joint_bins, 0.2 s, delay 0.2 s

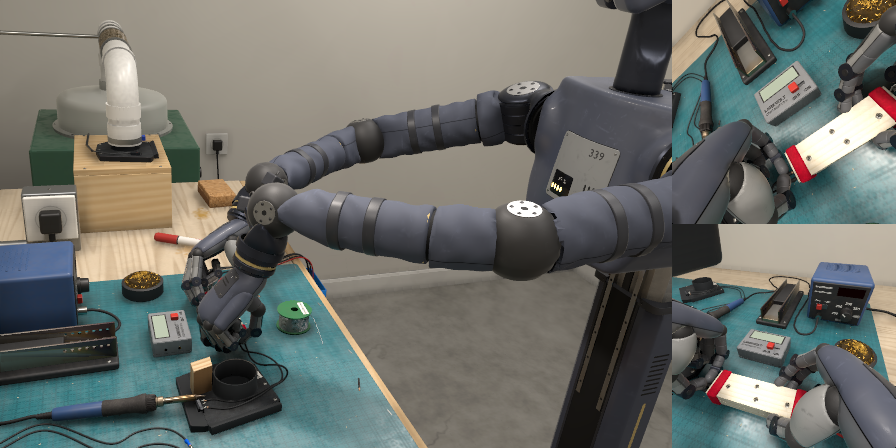R joints 67 35 -74 75 73 -37 49, 690 -98 22, 0 59 -81, 100 1 1, 30, tips 15 24 124, 23 69 125, 6 69 125, -10 43 56, -22 42 51. L joints 82 1 -86 42 68 -73 45, 683 13 8, -31 -1 -95, -95 -4 31, 0, tips 17 -38 107, 19 -52 109, 7 -45 63, -10 -42 56, -22 -41 51. Torso joints 699. Camera 860 744 533, -36 -85 -39, -93 35 9

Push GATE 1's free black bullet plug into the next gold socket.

128 128 128 128 128 128 129 39 128 128 128 128 128 128 128 128 128 128 128 128 128 128 128 128 125 128 124 128 129 127 1 128 128 128 128 128 128 128 128 128 128 128 128 128 128 128 128
